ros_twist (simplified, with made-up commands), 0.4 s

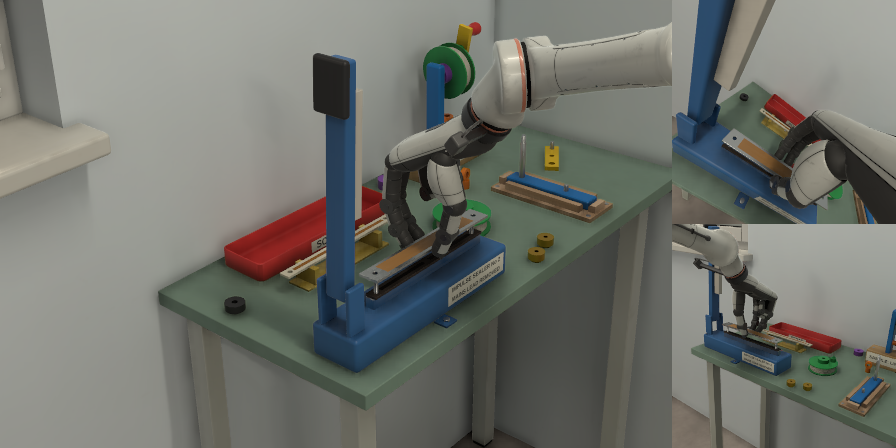R 511 -228 105, 0 0 -100, 96 -29 0, 27, tips 22 42 176, 33 90 178, 8 90 178, -14 60 79, -31 59 72. Camera 23 1018 831, 40 -79 -46, -90 -43 -4

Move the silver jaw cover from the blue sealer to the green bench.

twist: {linear: {x: -0.027, y: -0.049, z: 0.025}, angular: {x: 0.00, y: 0.00, z: 0.04}}
gripper: {position: 0.012}
thumb: {thumb_x: 0.000, thumb_y: 0.000, thumb_z: 0.000}
index: {index_x: 0.000, index_y: 0.000, index_z: 0.000}
middle: {middle_x: 0.000, middle_y: 0.000, middle_z: 0.000}
ring: {ring_x: 0.000, ring_y: 0.000, ring_z: 0.000}
little: {little_x: 0.000, little_y: 0.000, little_z: 0.000}
